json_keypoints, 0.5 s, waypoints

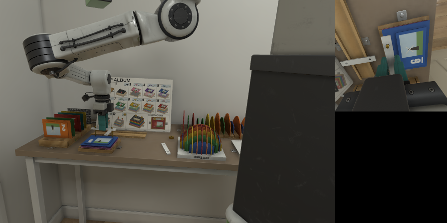R 712 131 51, 0 0 -100, -83 56 0, 17. Base. Camera -217 330 372, 84 -49 -25, -49 -87 4
{"arm": {"points": [711.9, 131.6, 170.9, 727.4, 121.1, 50.9, 696.6, 141.8, 50.9]}, "base": [0.0, 0.0, 0.000]}

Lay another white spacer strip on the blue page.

{"arm": {"points": [711.7, 131.3, 156.9, 724.5, 123.3, 36.9, 699.6, 139.6, 36.9]}, "base": [0.3, 0.0, 0.001]}
